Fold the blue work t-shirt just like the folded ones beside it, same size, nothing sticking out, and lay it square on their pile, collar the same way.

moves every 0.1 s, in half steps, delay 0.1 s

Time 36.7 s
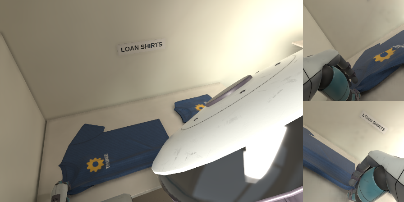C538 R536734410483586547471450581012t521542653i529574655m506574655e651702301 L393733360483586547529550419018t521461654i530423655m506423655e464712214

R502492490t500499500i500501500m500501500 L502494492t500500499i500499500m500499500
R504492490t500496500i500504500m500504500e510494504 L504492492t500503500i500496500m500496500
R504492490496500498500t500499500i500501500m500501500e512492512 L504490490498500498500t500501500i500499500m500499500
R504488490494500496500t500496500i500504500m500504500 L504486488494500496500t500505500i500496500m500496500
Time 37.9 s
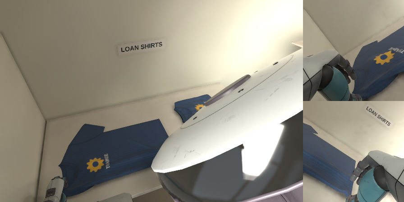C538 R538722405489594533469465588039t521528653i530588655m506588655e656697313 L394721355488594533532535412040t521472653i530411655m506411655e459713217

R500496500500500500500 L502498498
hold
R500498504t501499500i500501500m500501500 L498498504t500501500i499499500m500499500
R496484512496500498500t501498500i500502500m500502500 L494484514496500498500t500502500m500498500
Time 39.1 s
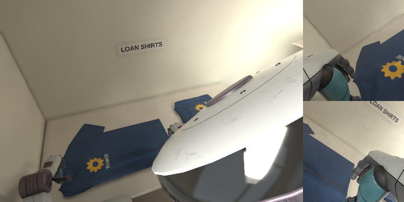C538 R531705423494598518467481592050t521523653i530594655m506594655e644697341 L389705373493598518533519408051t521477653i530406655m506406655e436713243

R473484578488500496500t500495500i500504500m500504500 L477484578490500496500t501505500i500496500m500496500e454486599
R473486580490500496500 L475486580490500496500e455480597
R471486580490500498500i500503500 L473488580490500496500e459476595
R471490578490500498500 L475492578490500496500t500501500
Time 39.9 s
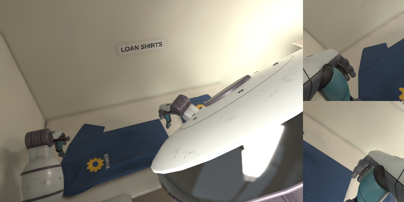C538 R520701455499600503466497594060t521518653i530598655m506598655e619693370 L379701405499600503534503406060t522482653i530402655m506402655e418703283

R483498548496500498500 L485498548
R490500526 L492500528500500500500
R498500508 L498500508500500500500
hold
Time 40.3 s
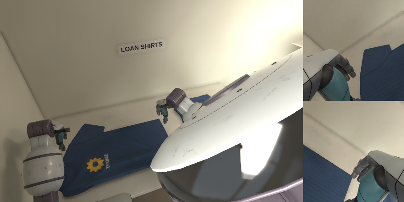C538 R517701464501600499466501594060t521518653i530598655m506598655e612690377 L376701414500600500534499406060t522482653i530402655m506402655e415699293

hold
hold
hold
hold
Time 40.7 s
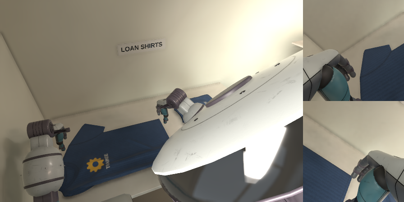C538 R517701463500600500466500594060t521518653i530598655m506598655e612690377 L376701414500600500534500406060t522482653i530402655m506402655e415699293

R500502500 L500502500
hold
R500500500
hold
hold
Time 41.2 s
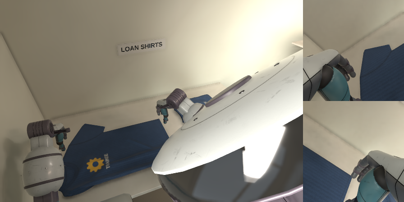C538 R517701463500600500466500594060t521518653i530598655m506598655e612690376 L376701414500600500534500406060t522482653i530402655m506402655e415699293

R496512508 L498510512
R492524518e494498504 L496522522
R488534526 L494532528
R486536530 L494538530
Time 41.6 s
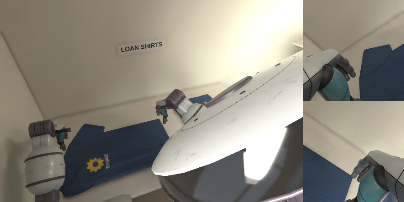C538 R516704466501600500466500594060t521518653i530598655m506598655e611690377 L376704417500600500534500406060t522482653i530402655m506402655e416699295

R486544526500502502500 L494544530502502502500
R488548524 L492548530
R490554520 L494550524
R494556518 L496552520
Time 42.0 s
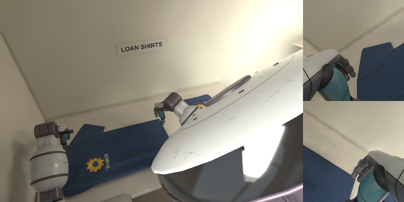C538 R513714472500600499467501594060t521518653i530598655m506598655e608691377 L374714423500600500533500406060t522482653i530402655m506402655e418699298

R496558512502500500500 L498556516
R496556510 L498556512
R496552506 L498552508
R498548504 L498548506
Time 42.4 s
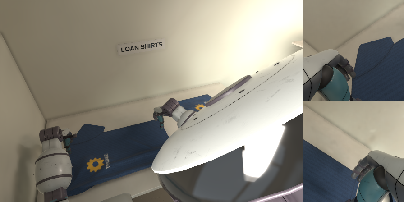C538 R512726474500600500466500594060t521518653i530598655m506598655e605694375 L374726427500600500533500406060t522482653i530402655m506402655e420700299

R500542502 L498542504
R500536502 L500536500
R500522500 L500520500
hold
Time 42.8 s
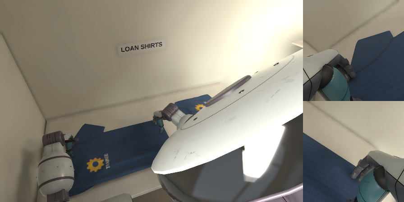C538 R512735475500600500467500594060t521518653i530598655m506598655e604696373 L373734427500600500533500406060t522482653i530402655m506402655e422702298

hold
hold
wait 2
R500498500
L502498498
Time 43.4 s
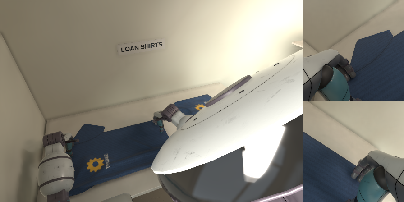C538 R512735475500600500466500594060t521518653i530598655m506598655e604696372 L373734427499600500533501406060t522482653i530402655m506402655e422702298

R500498500
L500500500
hold
hold
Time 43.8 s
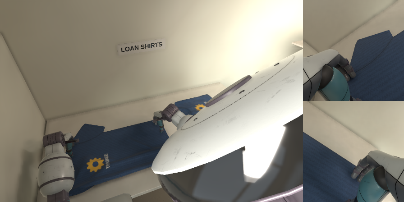C538 R512735475500600500466500594060t521518653i530598655m506598655e604696372 L374734427499600501533501406060t522482653i530402655m506402655e422702298

R500502500 L500502500
R500504500 L500504500
R500508500 L500506500
R500508500 L500508500
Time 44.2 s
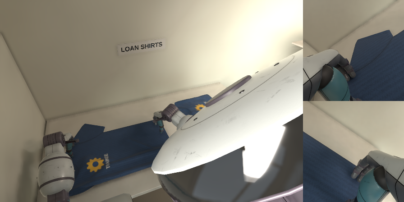C538 R512735475500600500467500594060t521518653i530598655m506598655e604696372 L373735427499600500533501406060t522482653i530402655m506402655e422702298

R500508500 L500508500
R500506500 L500506500
R498506500 L500506500
R498508500 L500508500
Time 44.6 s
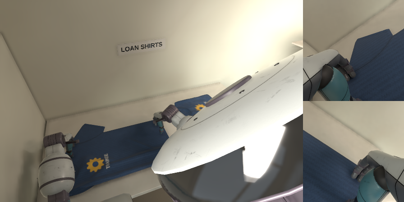C538 R512737475500600500466500594060t521518653i530598655m506598655e604696372 L373736427499600501533501406060t521483653i530402655m506402655e423702298

R500510500
R500510500t501500500 L500508500
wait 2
L500510500
Lm500500499
hold
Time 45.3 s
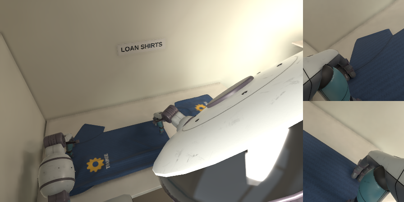C538 R512737475500600500466500594060t521518653i530598655m506598655e604697372 L374736427499600501533501406060t521482653i530402655m506401654e423702298

Lm500501500
Rt502500500
Li501500500
L500508502500500498500
R500508500 Li501500499
hold
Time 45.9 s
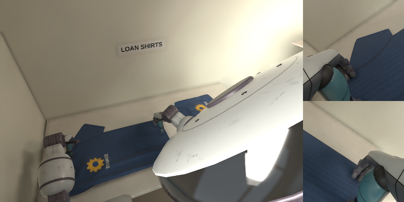C538 R512737475500600500466500594060t521518653i530598655m506598655e604697372 L374736427500600500533500406060t521482653i530402655m506402654e423702298

Rt501501500i500499500 Lt500499500i500501500
Rt501509499i500494499m500497499 L500508500t501491500i499506500m500502500
Rt501517498i500489499m500494499 Lt501482498i499511499m500505499
Rt502522497i500486498m500492499 Lt502477496i499514498m500507499
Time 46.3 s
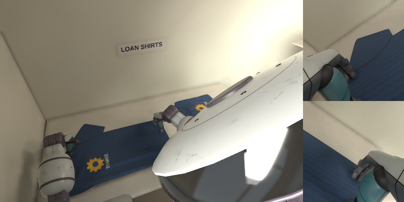C538 R512737475500600500466500594054t522521653i530596654m506597654e604697371 L374736427500600500533500406055t521479653i530405654m506403654e423702298

Rt502524495i500484497m500490498 Lt502475495i500516498m500510499
Rt501513497i500489498m500492499 Lt501488498i500509499
Rt499502500i500496500m500495500 L500506500498500500500t500499501i500503500
R500506500t499495502i500501501m500498501 L500508498t499505502i500500501m500503501
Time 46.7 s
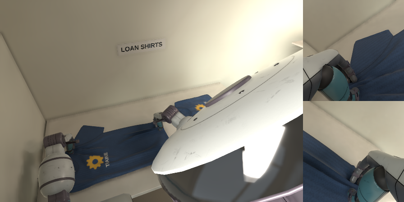C538 R512738475500600500466500594018t523544649i530580652m506586652e604697371 L374736427500600500533500406019t523456649i530421652m506413653e423702298

R500508500t499493503i500502502m500499501 Lt499506502i500499501
Rt499494502i500502501m500499501 L500510498t499505501i500498501
R502510500t499494502i500502501 Lt499504501i500499501m500501501
R502512500i500502501m500499501 L500512500t500504501i500498501
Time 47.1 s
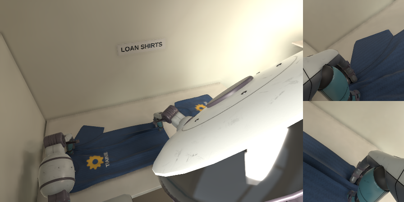C538 R512737475500600501466499594023t522539651i530581653m506585653e604697371 L374736427500600500533500406024t522462651i529420653m506416653e423702298

Rt499495502i500503501m500500501 Lt500504501i500498501m500499501
Rt499491502i500506501m500503501 Lt500507501i500494501m500496501
Rt499487502i500509501m500507501 Lt500511501i500490501m500492501
R500512502t500487501i500509501m500508500 Lt500511501i500489501m500492501
R500512502t500487501i500508501m500507500 L498512500t500510501i500489501m500492502
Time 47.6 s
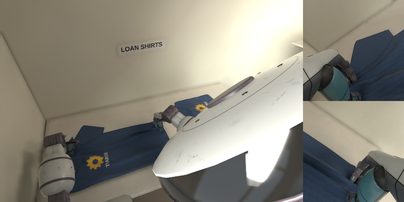C538 R512737475500600501466499594030t521535652i530585654m506586654e604697371 L374736427500600500533501406032t522468652i529417654m506415653e423702298

Rt500488501i500507500m500506500 L498510500t500507501i501491501m500493502
R500510500t500490501 Lt499505500i501492500
Ri500504500 Lm500494501
Rt501500500 Lt500498500i500499500m500497501
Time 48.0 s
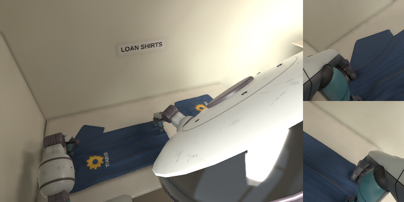C538 R512737475500600500466500594049t521524653i530593654m506594654e604697372 L374736427500600500533501406049t522477653i530406655m506409654e423702298

Rt501511499i500494500m500497500 L500510502t500489499i500507499m500501500
Rt502524496i500486498m500493499 Lt501476496i499516498m500506499
Rt503536490i500478495m500488497 Lt503466491i499523495m500511498
R502508502t503534489i500478494m500488497 Lt503468490i500521495m500512498
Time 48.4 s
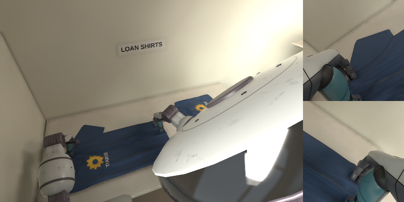C538 R512737475500600500466500594039t522531652i530589654m506592654e604697372 L374736427500600500533500406037t522468652i530412654m506410653e423702298

R502506500t502518494i500487497m500491498 Lt502483495i500512497
R502506500t500501501i500496500m500496500 L500506498t500498501i500504500m500503501
R500506500t499496503i500499501m500499502 L500508498t499504503i500501501
R500508500t498492504i500502501m500501502 Lt499508503i500499501m500500502
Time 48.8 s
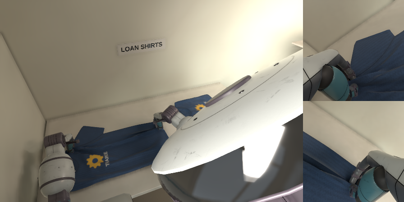C538 R512738475500600500466500594002t524555646i530575651m506579651e604697371 L374737427500600500533500406003t524446647i530425652m506421651e423702298

R500510500t499491504i500503502 L500510500t499508503i500499501
R500512500t499492503 L500512498t499507503i500498502
Rt499493503i500504502m500501502 L500514498t499506503i500497502m500499502
Rt499494502m500501502 Lt499506502i500497501m500498502
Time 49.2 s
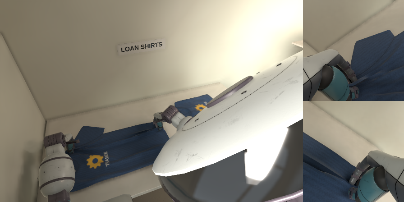C538 R512738475500600501466499594009t522548650i530575652m506579652e604697371 L374736427500600500533500406009t523453650i530425653m506422653e423702298

Rt499490502i500507501m500504501 L500514500t499510502i500494501m500496502
Rt500486502i500509502m500506501 Lt499514502i500491501m500493501
R500512500t500485502i500509502m500507501 L500514500t499515502i500491501m500492501
Rt500485502i500509502m500506502 L498512500t500514501i500493500m500492501
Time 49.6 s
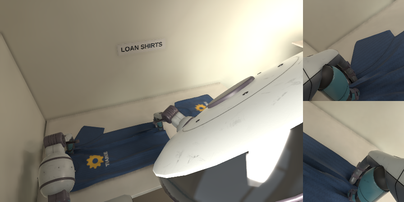C538 R512737475499600501466499594018t521542652i530579653m506581653e604697371 L374736427500600500533500406018t522458652i530420654m506420653e423702298

R500512502t500488501i500508501m500505501 L498512500t500513501i500495500m500494501
R500510502t500490501i500508501 Lt500511501i500496500m499495501
Rt500492501 L500510500
Rt500503500i500499500m499500500 Lt500500501i500502500m500501501
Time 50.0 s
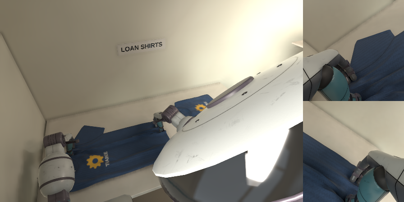C538 R512737475500600501466499594037t522529653i530586654m506587654e604697371 L373736427500600500533500406037t521471653i530413654m506414654e422702298

Rt501514498i500492499m500496499 Lt501488498i500506499m500502500
R500508500t502526494i500485496m500492498 Lt502474494i500515497m501507498
Rt503531490i500481494m501490497 Lt504462487i500522493m500511496
R500508502t502526490i500483494m500490497 Lt503469489i500519494m500511497
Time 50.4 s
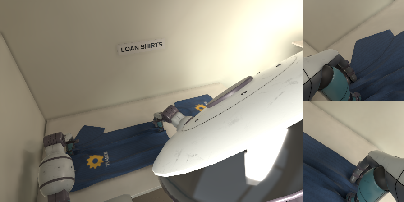C538 R512737475500600500466500594021t522540651i530580653m506584653e604697371 L374736427500600500533500406024t522462651i530419653m506416653e422702298

Rt501511496i500492498m500494499 Lt502484495m500508499
R500506500t500504500i500496500m500499501 Lt501492498i500508498m500503501
Rt499499502i500498501m500501502 L500508500t500497500i500506499
R502510498t499497502i500500501 Lt499502501i500504500m500501501
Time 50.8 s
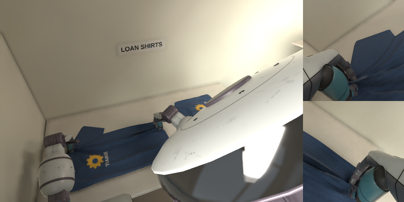C538 R512738475500600500466500594001t524552648i530572651m506575652e604697371 L374737427500600500533500406000t523446648i530426652m506425652e423702298

Rt499495502i500500501 L500510500t499505502i500502500m500500501
R500512500t499495502i500501501m500500501 L500512500t499506503i500500501
Rt499494502i500502501m500501501 Lt499506502i500498501m500498501
Ri500503501 Lt500505502m500498502
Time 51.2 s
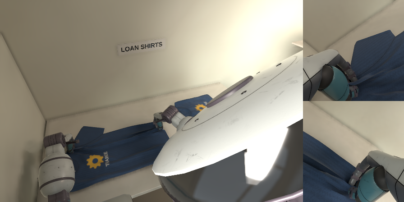C538 R512738475499600501466499594005t522548651i530572652m506576653e604697371 L373737427500600500533500406004t522451650i530427652m506426652e423702298

Rt499493502i500505502m500503502 Lt499508502i500496501m500496502
Rt499491502i500507502m500504502 Lt499511503i500494502m500495502
Rt499490502i500508502 Lt499511502i500493502m500494502
R500512500t500490501i500508501m500505501 L500512500t500511502i500494502m500494502
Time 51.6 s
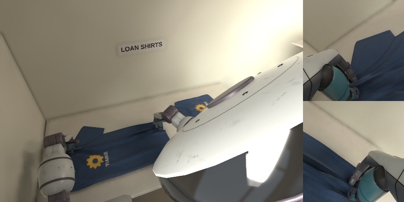C538 R512737475499600501466499594011t522544652i530573653m506576653e604697371 L374736427500600500533500406010t522455652i530425653m506425653e423702298

R500512502t500491501i500507501 L500512500t500510501i500494501m500495501
R500512502t500492501i500507501m500504501 Lt500508501
R500510502 L498510502t500507501i500495500m500496501
Rt500500501i500500501m500499501 Lt500501501i500499501m500498501
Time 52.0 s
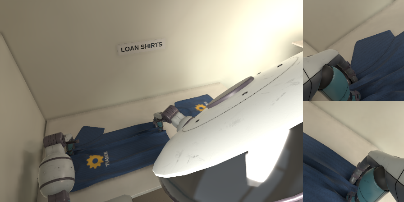C538 R512737475500600501466499594023t521536653i530579654m506580654e604697371 L374736427500600500533500406024t521464653i530421654m506420654e423702298

Rt501511498i500495499m500497499 Lt501489498i500507499m500502500
Rt502525493i500486496m500493497 L500510500t502476494i500515496m500507498
R500510500t504534488i500480493m500489496 Lt504466487i499522492m500511496
R500506500t503528488i500482493m500490496 Lt503472488i499519492m500510496
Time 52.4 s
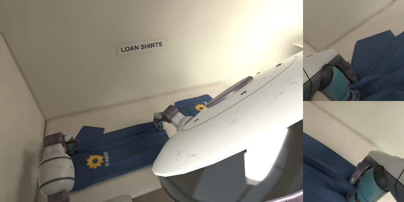C538 R512737475500600500466499594011t522545651i530575653m506577653e604697371 L373736427500600500533500406012t522456651i530426653m506422653e422702298

R500506500t503521491i499486495m500493498 Lt502480492i500514495m500506499
Rt503523490i499484494m500493498 Lt503477490i500517494m500506499
R500508500i499483494 L500508500i500518493
Rt503521491i500483494m501492498 L500510500t502479491i499517494m500506498
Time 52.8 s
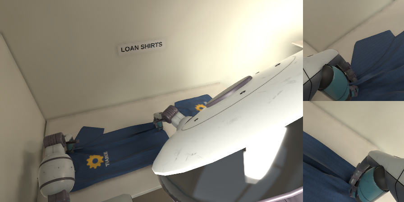C538 R512738475500600500466499594000t523552649i529572652m506572652e604697371 L374736427500600500533500406000t522449650i530429653m506429652e423702298

R502512500t502517493i500486495m501493498 L500512500t502484494i499514496m500504499
Rt501513496i500489497m500495499 Lt501490497i500510497m500502500
R500512500t500508498i499492498m500497499 Lt501494498i500507498m501501500
Rt501512496i499490497m500496499 Lt501493498
Rt501511496 Lm500501500
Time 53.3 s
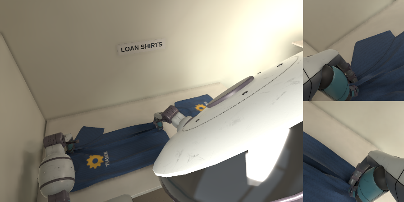C538 R512737475499600501466499594000t523551651i530571653m506571653e604697371 L373736427500600500533500406000t522450651i530430653m506430653e423702298

Rt502520491i500485494m500492497 L500512500t501485495i499512496m500504499
Rt503525488i500481492m500491496 Lt503473488i499520492m500508497
R500510500t503528487i499479492m501490496 L500510500t504471486i499522490m501509496
R500510500 Lt504470486
Rt503529486i499479491m501490496
Rt504530486i501478491m500489496
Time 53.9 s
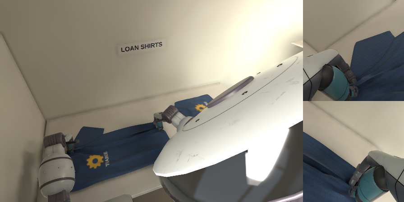C538 R512737475499600501466499594000t522551651i528571654m506570653e604697371 L374736427500600500533500406000t520450651i526430653m506431652e423702298

Ri501478490m500489495 Lt506470486i504523490m500508496
hold
Rt503531485i496478490m501489495
Lt504470486
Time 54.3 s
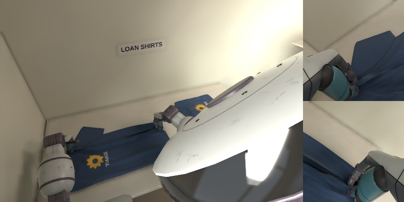C538 R512737475499600501467499594000t524551651i533569653m506569653e604697371 L373736427500600500533500406000t523448651i533431654m506432652e423702298

R500510500 Li494521491m501508497
Rt506531485
Lt504471486i496523490
Lm501509496
